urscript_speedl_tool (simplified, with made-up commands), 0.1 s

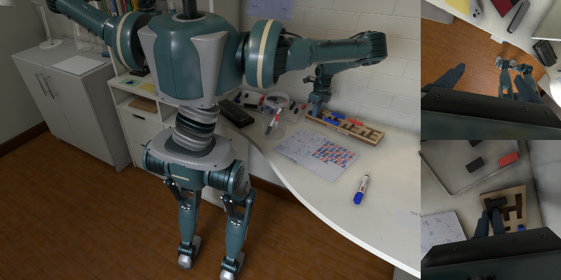R 439 719 1046, 1 100 0, 72 0 69, 10. L -269 402 1189, 0 100 0, 92 0 -38, 110. Base. Camera 756, -3 63 78, 100 5 0

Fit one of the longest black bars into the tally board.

right: speedl(in_tool([0.000, 0.000, 0.000, 0.00, 0.00, 0.00]), a=5)
right: rq_move(196)
left: speedl(in_tool([0.000, 0.000, 0.000, 0.00, 0.00, 0.00]), a=5)
left: rq_move(0)
set_base([0.000, 0.000, 0.00])
